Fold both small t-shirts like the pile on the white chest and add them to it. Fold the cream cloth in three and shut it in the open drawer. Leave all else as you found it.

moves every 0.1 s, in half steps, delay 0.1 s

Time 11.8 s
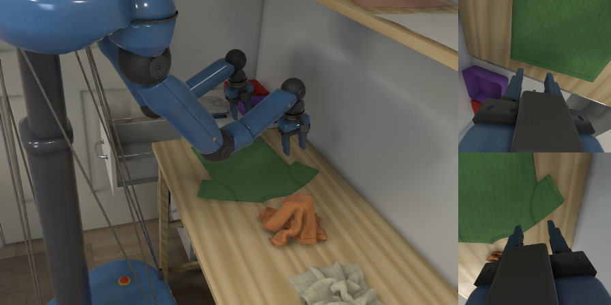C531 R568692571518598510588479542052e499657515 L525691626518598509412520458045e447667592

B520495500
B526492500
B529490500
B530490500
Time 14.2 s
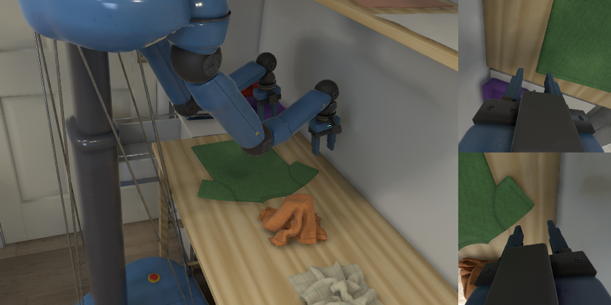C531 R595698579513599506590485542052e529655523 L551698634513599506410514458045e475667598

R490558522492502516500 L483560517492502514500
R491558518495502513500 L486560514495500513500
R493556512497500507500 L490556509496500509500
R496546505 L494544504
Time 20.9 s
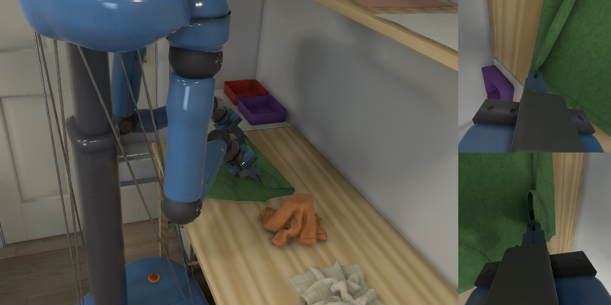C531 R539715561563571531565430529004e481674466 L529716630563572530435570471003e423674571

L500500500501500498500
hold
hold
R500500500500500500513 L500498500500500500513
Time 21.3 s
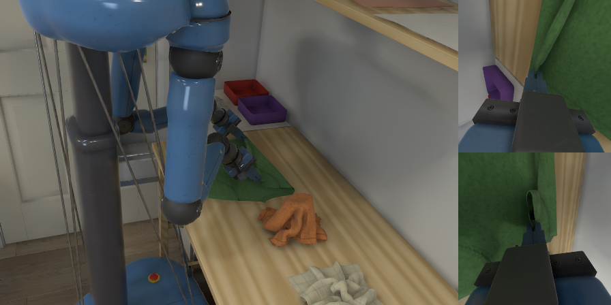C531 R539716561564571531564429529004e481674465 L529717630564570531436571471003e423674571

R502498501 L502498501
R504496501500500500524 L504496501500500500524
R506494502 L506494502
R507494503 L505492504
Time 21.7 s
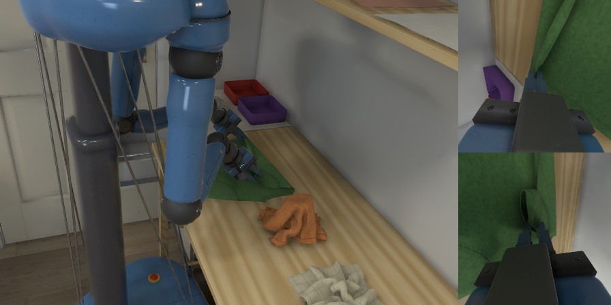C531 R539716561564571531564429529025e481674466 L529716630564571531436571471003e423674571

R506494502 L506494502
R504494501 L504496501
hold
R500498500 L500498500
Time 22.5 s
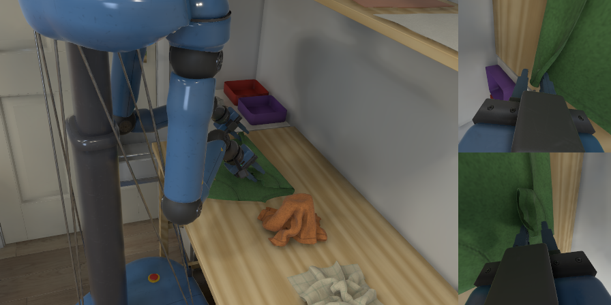C531 R539713561564571531564429529028e481674465 L529714630564571531436571471027e422674571

R466482483 L465482485500500500503
R467484485499500502506 L465482485499500502506
R467486485495498509500 L466486483495500509500
R465488485492500516505 L463490484492500516509
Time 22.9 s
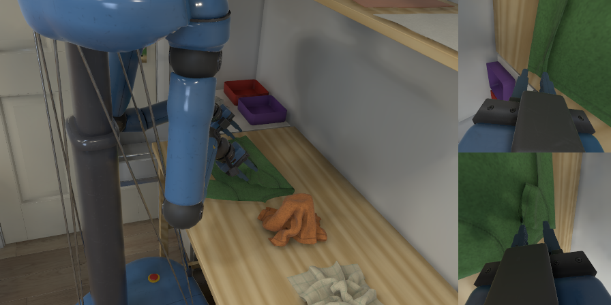C531 R531709557564571530565430529034e483673460 L521710626563571531435570471027e416671566

R463492484490500520500 L463490484490500520500
R463492486490500522504 L465490485490500522504
R464492487490500522500 L464492487490500522500
R464492487490500522505 L463492486490500522504
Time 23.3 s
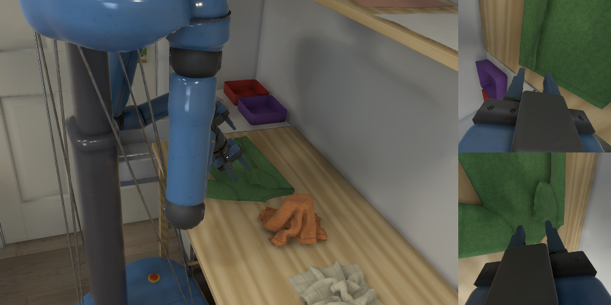C531 R523707554553581525574441534043e484673460 L513708623553581525426558466040e415671565

R464492487490500522500 L463490484490500522500
R467492485490500520500 L465490485490500520500
R475494488492500516500 L473492487492500516500
R481496493493500512500 L481494493493500512500
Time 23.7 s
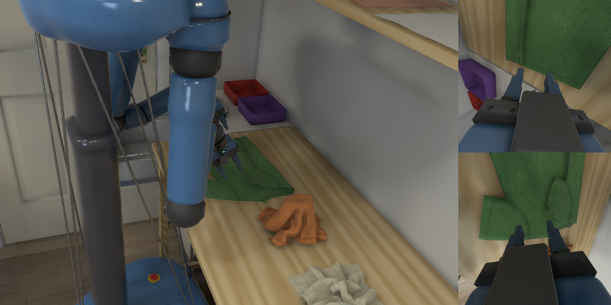C531 R515705551539590519582457538048e484673463 L505706619539590519418543462044e417672566

R491498496 L491498496
R496498499499500502503
hold
R500500500
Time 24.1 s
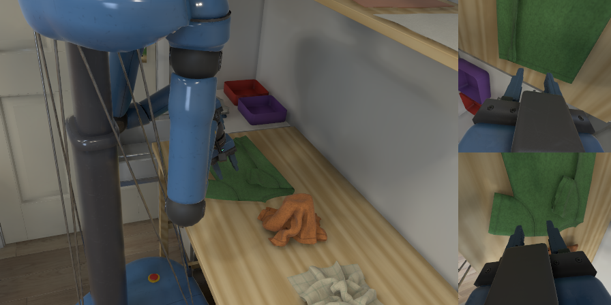C531 R513705550534593516584463539048e484674464 L502705618534593516416538461044e418672567

hold
hold
hold
hold
R500496500 L500496500
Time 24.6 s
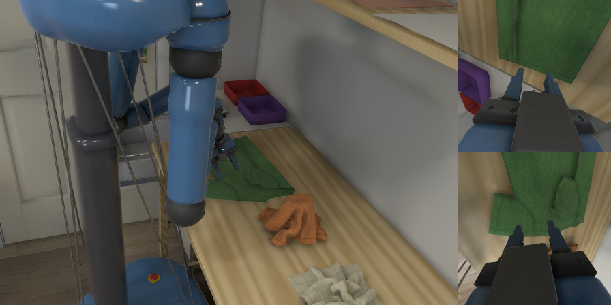C531 R513705550534593516584463539051e484674464 L502705618534593516416538461044e418672567

R500486500e500486500 L500486500e500486500
R500470500e500470500 L500470500e500470500
R500458500e500460500 L500458500e500460500
R500450500e501460503 L500450500e501460503
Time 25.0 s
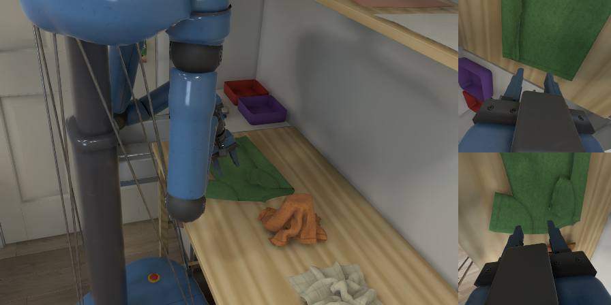C531 R513700550534593516584463539051e484670464 L502700618534593516416538461044e418669567

R500452500e501460503 L500450500e501460503
R500460500e500460500 L500458500e500460500
R500460500e500460500 L500460500e500460500
R500460500e500460500 L500462500e500460500
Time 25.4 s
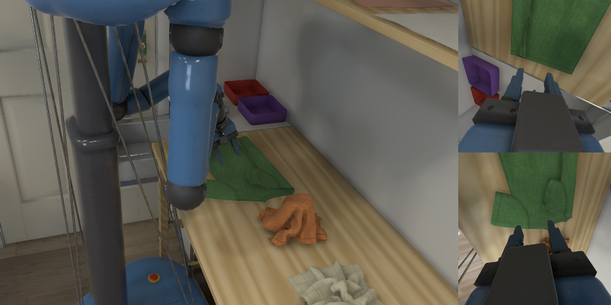C531 R513690550534593516584463539051e484661465 L502690618534593516416538461044e418660567

R500460500e500460500 L500462500e500460500
R500460500e500460500 L500460500e500460500
R500460500e500460500 L500458500e500460500
R500464500e501460498 L500464500e498460499
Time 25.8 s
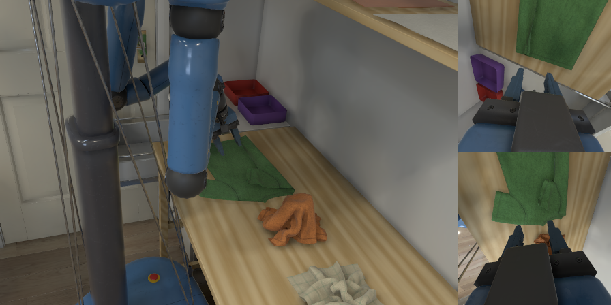C531 R513680550534593516584463539051e484652465 L502681618534593516416538461044e418651567

R500474500e500460496 L500474500e496460499
Re500476496 Le496476499
hold
hold
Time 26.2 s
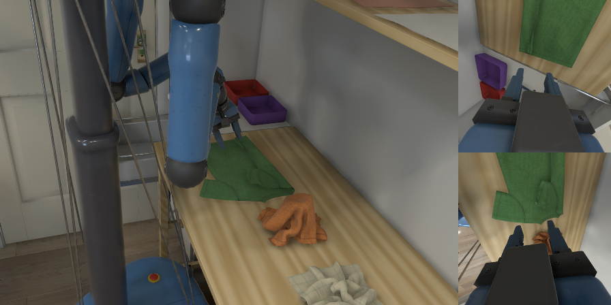C531 R513676550534593516584463539051e484645464 L502676618534593516416538461044e418643567

R500496500
L500498500
R498500499 L498500499
R493514497499500502500 L493512497499500504500
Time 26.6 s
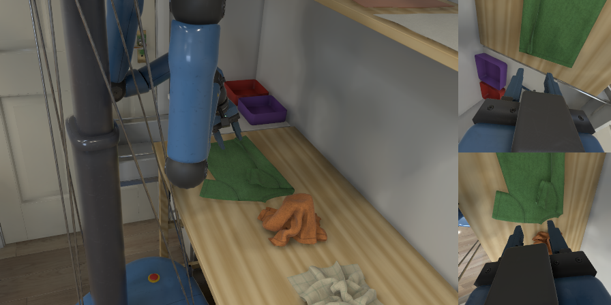C531 R513676550534593516584463539051e484645464 L502676618534593516416538461044e418643567

R486528492495500507500 L487528495497500507500
R478544490494500511500 L480544490496500511500
R473556487495500513500 L475556488493500512500
R470562484494500515500 L473562487492500514500
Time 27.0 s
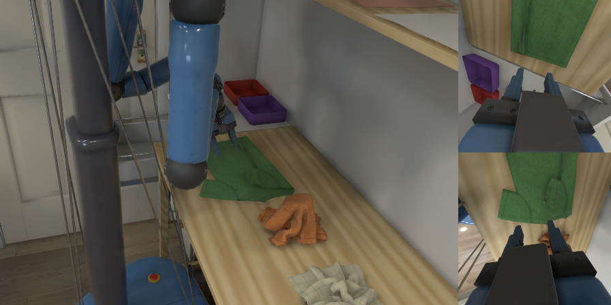C531 R509684548528595513586469540051e484645463 L499684617528595514414531460044e417643566

R470562484492500514500 L473562487494500515500
R470562484492500514500 L473562487494500515500
R469562486492500514500 L472562489492500514500
R469562486492500516500 L472560489492500514500
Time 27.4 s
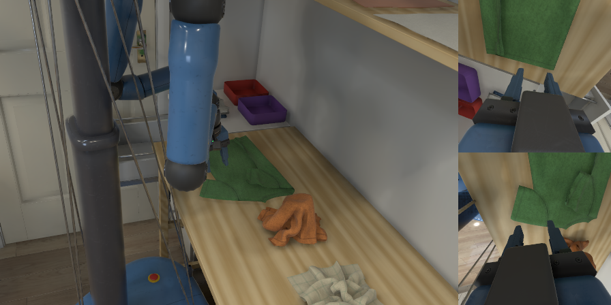C531 R502698544518598508589481541051e484644460 L492698614517598508411519459044e416642565

R471560487494500517500 L474560490492500514500
R475560488495500513500 L478562491493502512500
R478562490496500509500 L479562492496500511500
R487550495498500506500 L488550493497500507500
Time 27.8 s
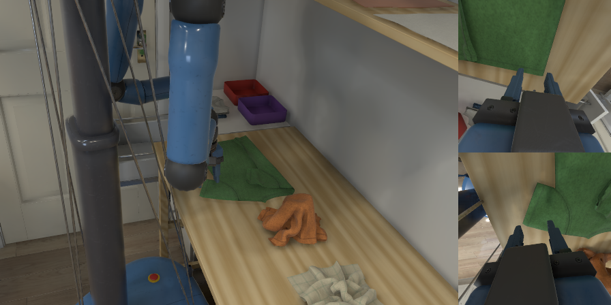C531 R496712542507600503591492542051e484644461 L487713612507600503409507459044e417643566

R494534498 L497534497
R498522499 L500522500
R501514498 L500514500
R500512500 L500510500
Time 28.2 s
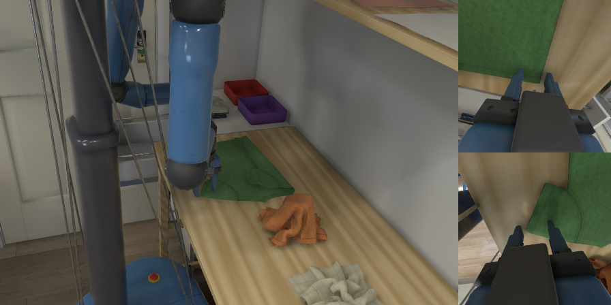C531 R495720541505600502591494542051e484644462 L486720611504600502409505459044e418643567

R500512500 L500510500
L500506500
hold
hold
R504504501500500500493 L502502501500500500496
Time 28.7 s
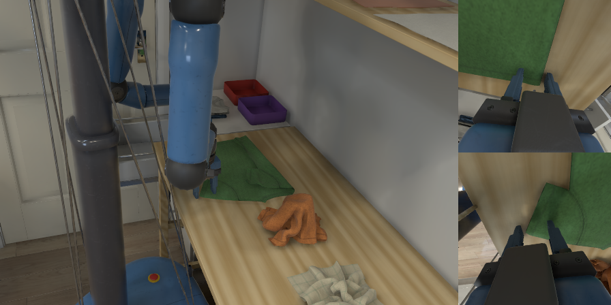C531 R495721541505600502591494542051e484644462 L486721611505600502409505459044e419643567

R506504502500500500487 L504502501500500500490
R509504504 L507502503
R511502504501500498480 L509502505500500500484
R511502504 L509502505
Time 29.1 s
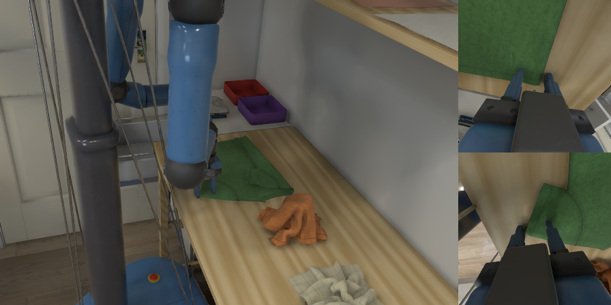C531 R495721541504600502591495542038e484645463 L486721612505600502409505459039e419644568

R509502504501500498490 L506502502500500500493
R507502505500500500490 L506502502
R506502502500500500496 L504502501500500500495
R507502503 L506502502
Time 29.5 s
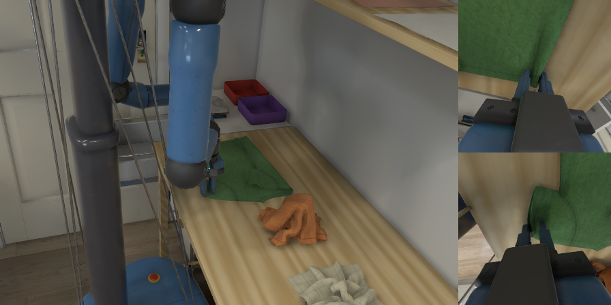C531 R497721542505600503591495542021e483645464 L488721612505600502409505459022e420644568

R507502503498500499490 L506502502499500502494
R507502503 L507502503
R507504503500500500492 L506502502500500500494
R507504503500500500494 L505502504500500500494
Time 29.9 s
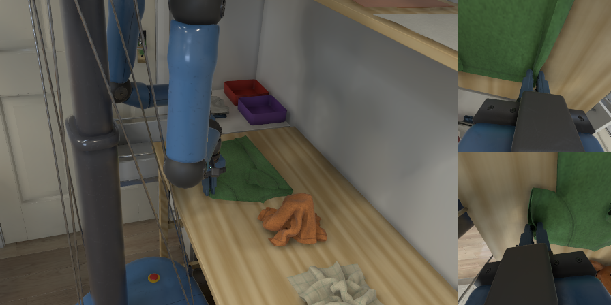C531 R499721543505600502591494542011e483645465 L489721613504600502409505459011e422644569

R506504500 L505502504
R504504500
L504504501
hold
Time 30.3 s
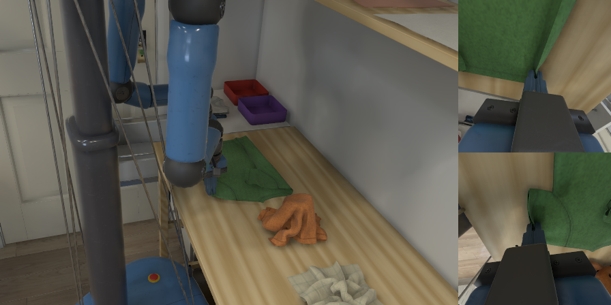C531 R500721544505600503591494542004e483645465 L490721614504600502409505459004e422645570

hold
hold
R504486501 L502496501499500502500
R507470503499500502500 L502490501499500504500
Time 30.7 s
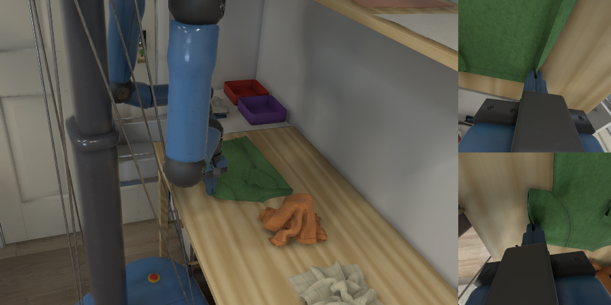C531 R500721544505600502591494542004e483645465 L490721613504600502409505459004e423645570

R513462505 L504486501496500505500
R517458506497500503500 L506484502495500507500
R522456510496500505500 L507484505496500509500
R528456515498500506500 L509482505496500509500
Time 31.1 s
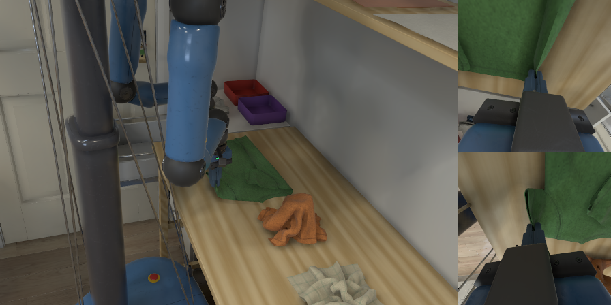C531 R503712545503600501591497542004e482645466 L491718614499600500409499459004e425645571

R538458519498500506500 L511484506494500511500
R545460521495500507500 L512484507493500512500
R551466524495500509500 L515486506493500512500
R557470526495500509500 L517488506495500513500
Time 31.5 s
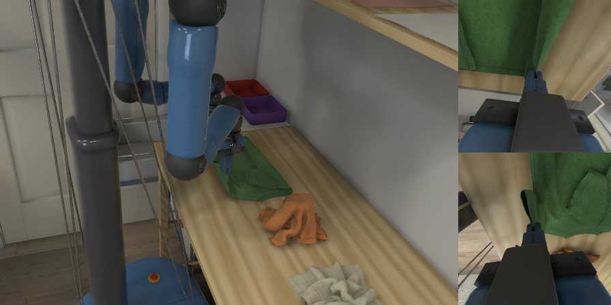C531 R512703549498600499591502542004e483646474 L494714615491600496409490459004e431646575

R560476527495500509500 L518488509494500515500
R562482528494500511500 L518490509492500514500
R564490529493500512500 L520492510492500514500
R563496530493500512500 L520496510492500514500
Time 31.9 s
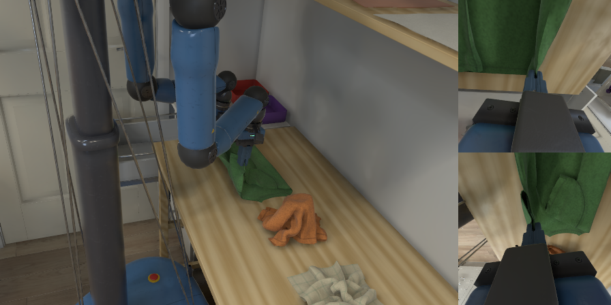C531 R526698555490599495590512542004e489647488 L498712617481598491411478460004e440647581

R560504529492500514500 L518498509492500516500
R557512526492500514500 L517500506492500516500
R553518524492500514500 L517502506492500514500
R547524522492500514500 L512506507492500514500
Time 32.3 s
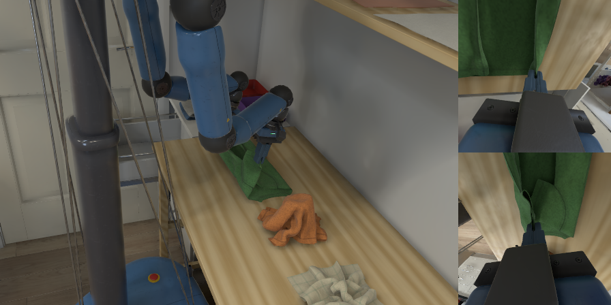C531 R539700561478597489588524540004e501644503 L502712619469594485414466461004e450646587

R540528517492502516500 L511508506494500517500
R533532515494500517500 L511508504494500515500
R525536512494500517500 L507510503492500514500
R518536509492500514500 L504512501492500514500
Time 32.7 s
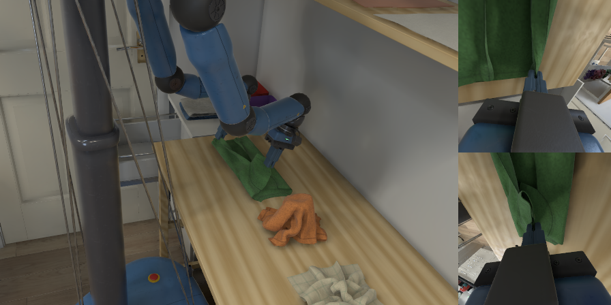C531 R548707565466592484584538539004e514637515 L505714620458589480419454464004e460644593

R509532504493500512500 L504510501493500512500
R504530501493500512500 L502508501496500509500
R502522501495500509500 L500506500497500507500
hold
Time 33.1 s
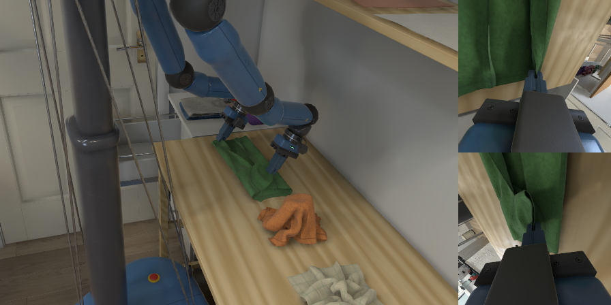C531 R550714566456587479579549536004e526626526 L505716620450583477424445466004e468641597

R497502497499500502500
hold
hold
hold
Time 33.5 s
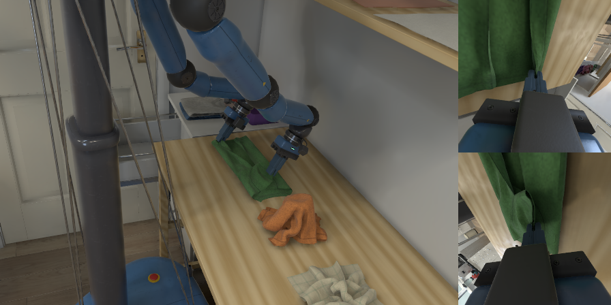C531 R550715566455587478579550536004e529622529 L505717620449583476424444466004e469640598

R498500499500500500513 L498500499500500500513
R498498499500500500524 L498498499500500500524
R494496498 L496496499
R494496498 L494496498
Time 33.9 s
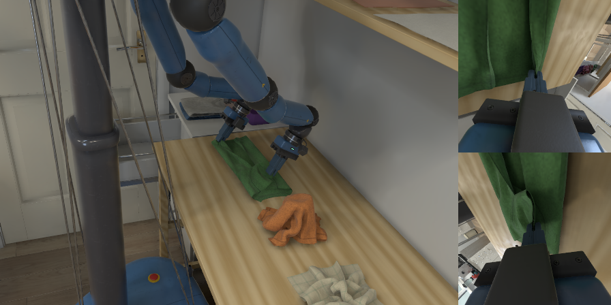C531 R550714566455587478579550536005e528623528 L505716620449583476424444466004e469641597

R493498495 L494496498
R494496498 L496496499
hold
R502500501
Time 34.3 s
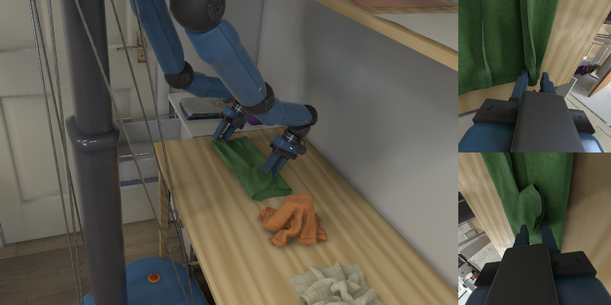C531 R548714565455587478579550536028e526626526 L504716620449583476424444466028e468641597

R507498503501500496500 L506496502501500498500
R512494507504500491500 L512492507502500494500
R516490508508500486500 L520488510503500493500
R520486510509500482503 L524486511505500491503
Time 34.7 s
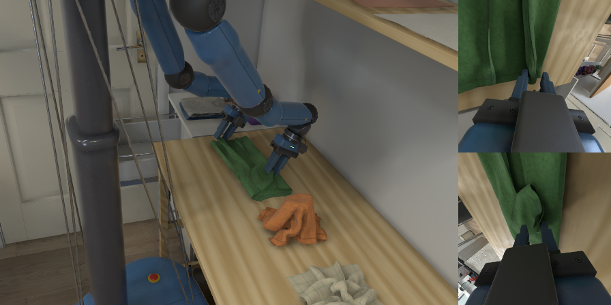C531 R550713567459589480581545537028e525627525 L506715621452584477423446465028e468641597

R520482510509500482500 L524482511506500489500
R520480510508500484504 L520480510504500489504
R516480508508500484500 L516478508506500485500
R514476508508500484500 L513474505508500484500
